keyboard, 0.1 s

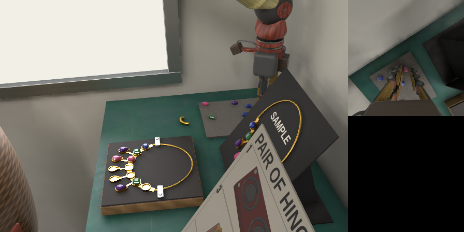R 203 526 790, 0 100 0, -42 -1 -91, 22. Camera 567, -3 55 83, 100 6 0

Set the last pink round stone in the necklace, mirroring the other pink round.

> f4
